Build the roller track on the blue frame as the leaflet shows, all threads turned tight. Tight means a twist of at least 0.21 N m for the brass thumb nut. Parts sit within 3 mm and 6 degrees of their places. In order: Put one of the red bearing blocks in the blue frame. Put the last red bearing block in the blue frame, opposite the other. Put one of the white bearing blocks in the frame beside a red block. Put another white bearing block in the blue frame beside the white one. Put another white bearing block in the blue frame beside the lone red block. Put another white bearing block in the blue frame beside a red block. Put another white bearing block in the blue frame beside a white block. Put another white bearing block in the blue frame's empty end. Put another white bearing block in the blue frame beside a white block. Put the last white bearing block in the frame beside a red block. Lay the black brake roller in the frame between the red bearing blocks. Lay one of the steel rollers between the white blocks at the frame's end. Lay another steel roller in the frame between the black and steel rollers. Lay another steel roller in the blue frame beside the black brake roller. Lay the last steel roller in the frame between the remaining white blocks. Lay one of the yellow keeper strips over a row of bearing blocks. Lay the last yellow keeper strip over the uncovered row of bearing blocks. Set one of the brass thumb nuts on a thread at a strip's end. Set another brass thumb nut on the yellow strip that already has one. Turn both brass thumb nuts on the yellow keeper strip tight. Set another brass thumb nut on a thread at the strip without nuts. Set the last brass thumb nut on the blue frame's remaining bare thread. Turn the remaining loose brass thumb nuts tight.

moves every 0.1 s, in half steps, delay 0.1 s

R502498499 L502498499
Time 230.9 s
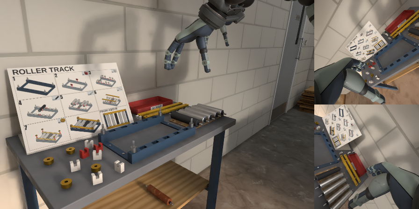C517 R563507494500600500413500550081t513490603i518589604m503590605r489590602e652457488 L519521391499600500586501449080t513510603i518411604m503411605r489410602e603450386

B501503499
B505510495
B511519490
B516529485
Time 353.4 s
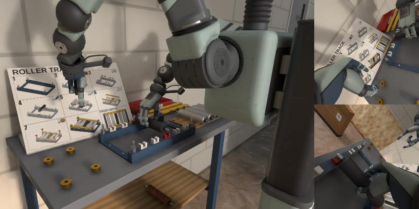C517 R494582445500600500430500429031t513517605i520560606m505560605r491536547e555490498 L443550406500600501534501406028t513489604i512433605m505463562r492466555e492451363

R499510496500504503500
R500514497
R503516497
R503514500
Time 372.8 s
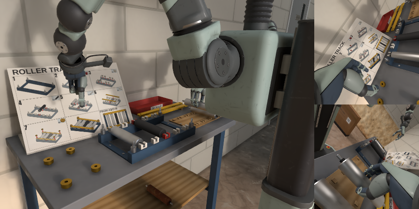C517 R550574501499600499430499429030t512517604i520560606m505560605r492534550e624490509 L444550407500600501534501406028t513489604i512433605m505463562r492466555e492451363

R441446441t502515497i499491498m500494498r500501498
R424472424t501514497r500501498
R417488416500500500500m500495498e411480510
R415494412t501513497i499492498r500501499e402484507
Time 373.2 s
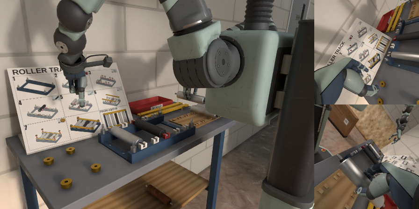C517 R537566489500600500430500429031t513517604i520560606m505560605r492534548e616484509 L444550407500600501534501406028t513489604i512433605m505463562r492466555e492451363

R415498409t501515497i499491498m500494499r500501499e393486500
R414498411t502517496i499490498m499493498e387486491
R412498412t502520495i499489497m499492498r500501499e384490483
R412498412e385494473
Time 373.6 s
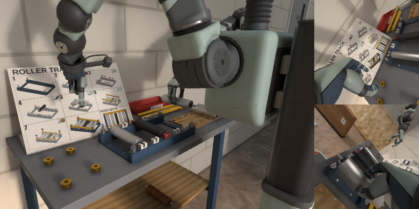C517 R519566471500600500430500428031t513517604i520560606m505560605r492536547e594481509 L444550407500600501534501406028t513489604i512433605m505463562r492466555e492451363

R412498412t502519495e388500465
R414496414t502519496e393504457
R415496412501500501500e397506450
R418502415
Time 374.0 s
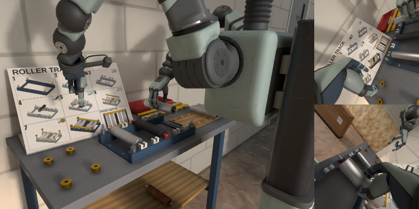C517 R500566452500600499430500428030t513517604i520559605m505560605r492536547e571480502 L443550407500600501534501406028t513489604i512433605m505463562r492466555e492451363

R421512418
R436524436t502517496i499490498m500493498
R459538459i499491498m500494498
R482544482t502516496
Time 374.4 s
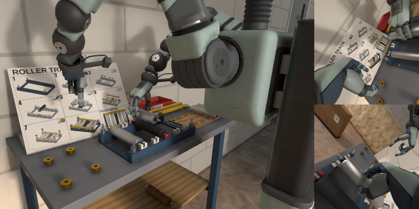C517 R485570436500600500430500428031t513517605i520560605m505560605r492536547e552483490 L443550406500600501534501406028t513489604i512433605m505463562r492466555e492451363

R496542496
R503538500t501515497
R503532500t501516496
R503522500t501518496i499490498m500493498
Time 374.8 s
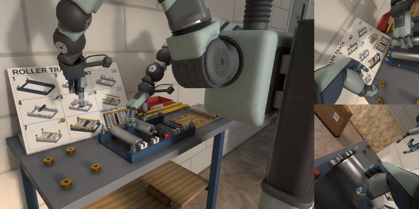C517 R483580435500600500430500428031t513517604i520560606m505560605r492536547e545491488 L443550407500600501534501406028t513489604i512433605m505463562r492466555e492450363

hold
hold
hold
Rt502517496
hold
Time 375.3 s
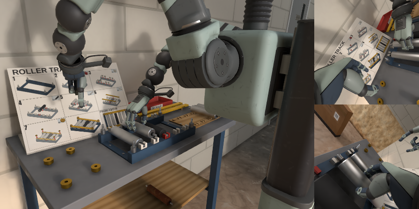C517 R483582435500600500430500428031t512517604i520560606m505560605r492536547e545492488 L443550406500600501534501406028t513489604i512433605m505463562r492466555e492451363

Rt502516497i499491498m500494498
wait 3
Rt501515497
R504498501t501514497
Ri499492498m500495498
hold
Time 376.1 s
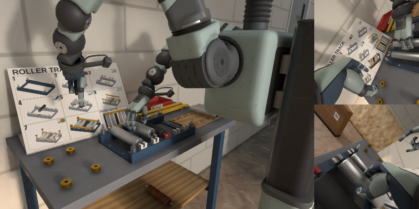C517 R483582435500600500430500428031t513516605i520560606m506560605r492536547e545492488 L443550406500600501534501406028t513489604i512433605m505463562r492466555e492451363

hold
R504502499500502500500
R504508499t502516496i499491498m499494498
R504514499500502500500
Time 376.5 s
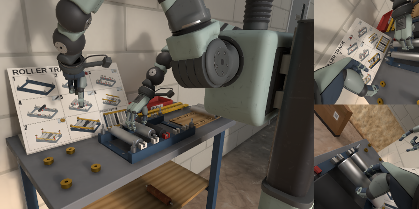C517 R483583435500600500430500429031t513517605i520560606m506560605r492536547e545492488 L443550406500600501534501406028t513489604i512433605m505463562r492466555e492451363

R504514499t502517496i499490498m499493498
R503514500
R503512500t502518496i499489498m500492498
hold
